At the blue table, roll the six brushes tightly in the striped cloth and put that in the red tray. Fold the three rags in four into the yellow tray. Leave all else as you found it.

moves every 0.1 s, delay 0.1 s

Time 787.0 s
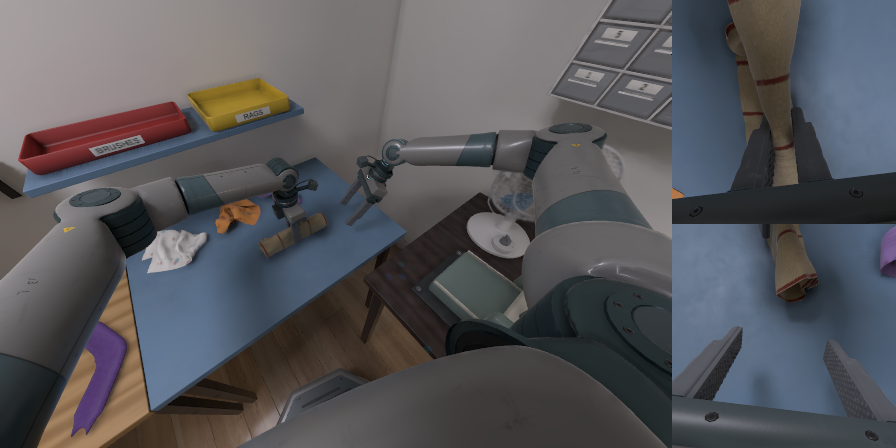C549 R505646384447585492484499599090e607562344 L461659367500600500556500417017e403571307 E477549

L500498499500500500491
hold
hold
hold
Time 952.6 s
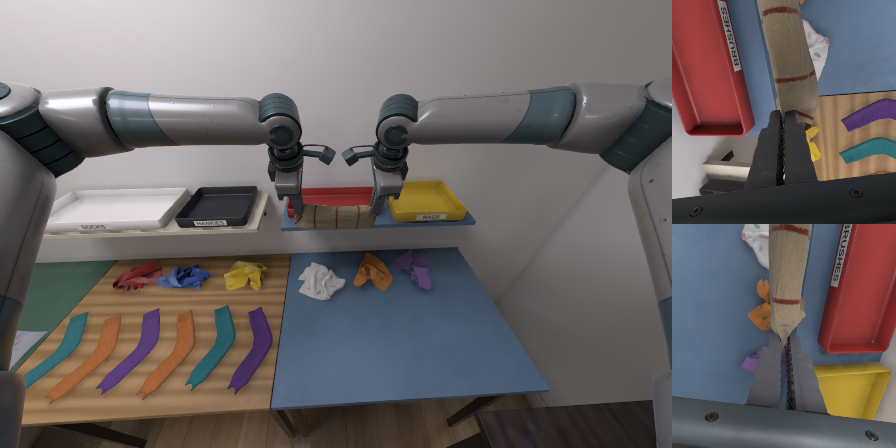C539 R524593374499594533497467594007e603522320 L471593372499594533502533406003e392524322 E500539

R504515471496501500500 L503515471496501500500
R503515474496500500500 L503515474496501499500
R503516476496500500500 L503516477496500499500
R503516479496500500500 L503516481496500500500
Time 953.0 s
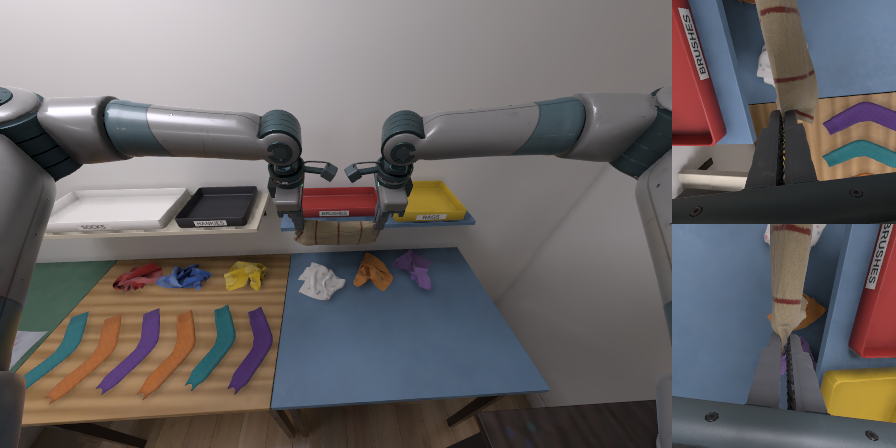C539 R525599363499596529498471596007e606524319 L472599362499596529502529404003e391526322 E500539

R503517482496501500500 L503518483496500500500
R503520485496501500500 L503520485497501500500
R503523486496501500500 L503522486497501500500
R502525487496500500500e499513504 L503525487496501500500
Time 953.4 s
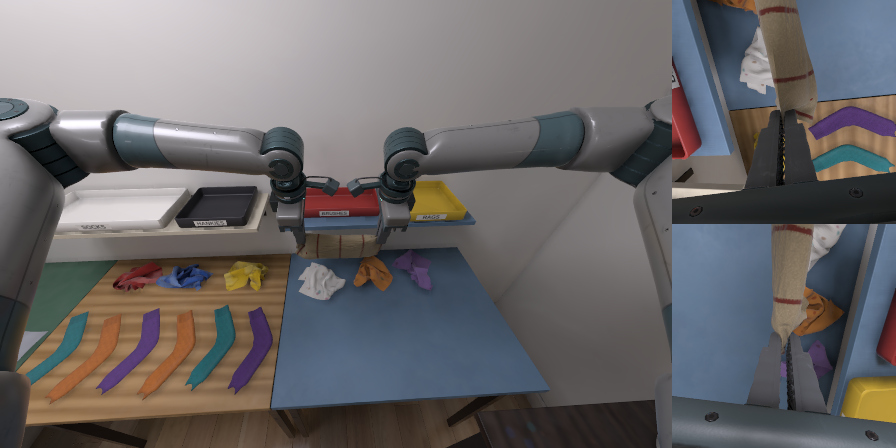C539 R527606357500597524499476597007e607528319 L473606356500597524502524403003e391530323 E500539

R502527487496500500500 L503527489496500500500
R502529488497500500500 L503529489496500500500e504517506
R503531488497500500500 L502531489497500500500e505519506
R503532489497500500500 L502532490497501499500e504520505
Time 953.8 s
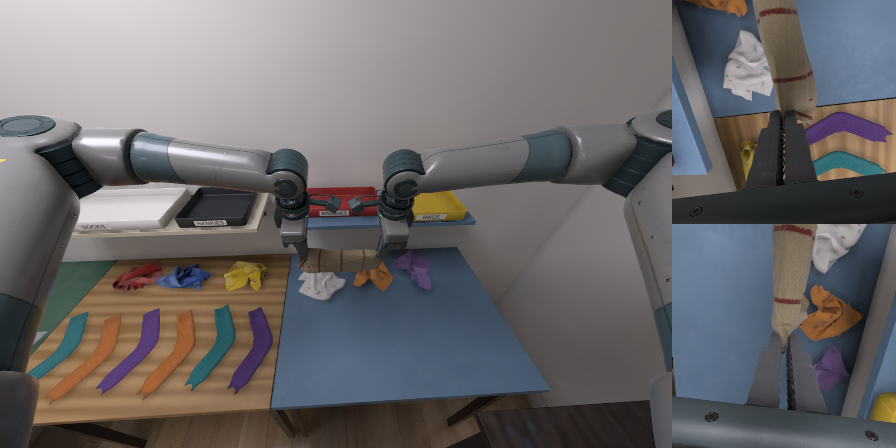C539 R527616353500598519499481598007e608532320 L475616352499598519501519402003e393535325 E500539

R503533489496501500500 L502534490496501499500
R502534490496501500500 L502534491496501500500
R502534490496501500500 L503534491496500500500
R502534491497500500500 L503534491497500500500
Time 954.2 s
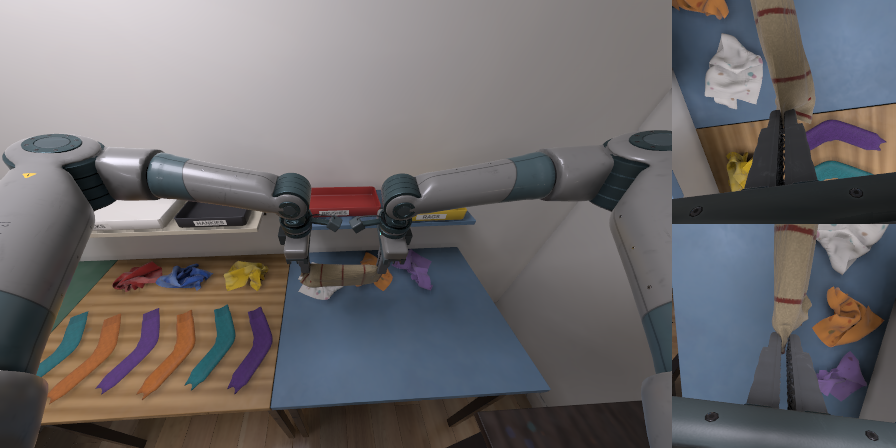C539 R528628349500599515500485599007e608540322 L475628349500599515500515401003e394542327 E500539

R503534491497500500500e497519504 L502533491497500500500
R502532491497500500500e499519503 L502533491
R502531491497500500500e498520503 L502531492498500500500
R501530491e497522503 L502531492497500499500
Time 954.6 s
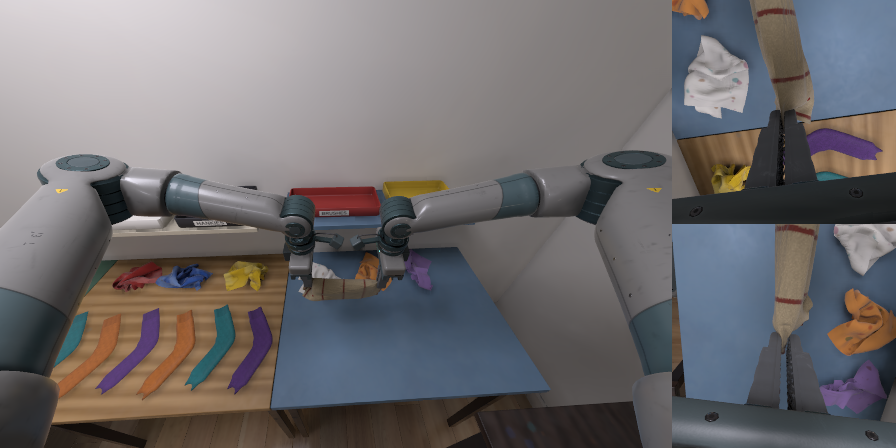C539 R529641347500599511500489599007e608547323 L476641347500599511500511401003e395551328 E500539

R502530491498500500500e499520502 L502530492497500499500
R503531491498500500500 L502530491497500500500
R502531491497500500500 L502531491498500500500
R502530491 L503530491498500500500
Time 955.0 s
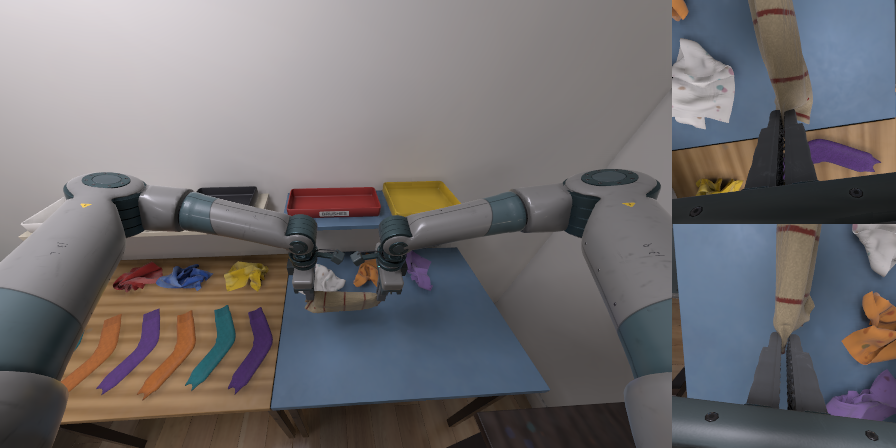C539 R530653344500600507500493600007e607555324 L477653344500600507500507400003e397559329 E500539

R502531491497500500500 L503531492498500500500
R502531492 L502531492497500500500e507520501
R502530492498500500500 L502531492
R502529492498500500500 L502529492498500500500
